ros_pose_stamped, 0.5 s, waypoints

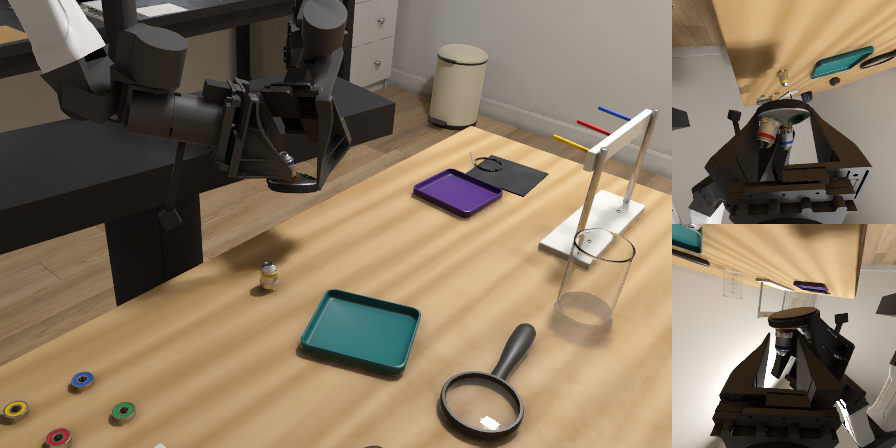R 365 16 123, 41 88 -24, -91 41 -8, 36. L 363 44 97, 50 -71 -50, 85 50 15, 69. Camera 982 -435 510, -63 57 -52, 64 77 6
right_pose: {position: {x: 0.3651, y: 0.0160, z: 0.1227}, orientation: {x: -0.449, y: 0.646, z: 0.310, w: 0.535}}
right_gripper: {position: 0.0365}
left_pose: {position: {x: 0.3634, y: 0.0439, z: 0.0973}, orientation: {x: 0.464, y: 0.730, z: -0.190, w: 0.464}}
left_gripper: {position: 0.0692}

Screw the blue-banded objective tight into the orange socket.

right_pose: {position: {x: 0.3639, y: 0.0195, z: 0.1245}, orientation: {x: -0.461, y: 0.641, z: 0.309, w: 0.530}}
left_pose: {position: {x: 0.3638, y: 0.0485, z: 0.0916}, orientation: {x: 0.490, y: 0.722, z: -0.202, w: 0.444}}
left_gripper: {position: 0.0592}
